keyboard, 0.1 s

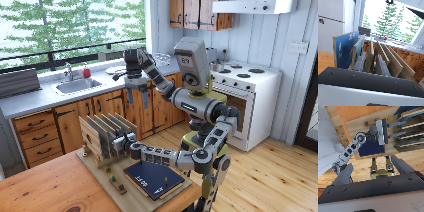R -107 410 923, 6 99 -12, -63 14 77, 110. L -249 603 993, -63 0 78, 78 -1 63, 32. Base. Camera 802, -1 42 91, 100 3 0

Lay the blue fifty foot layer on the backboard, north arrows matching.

L> w1
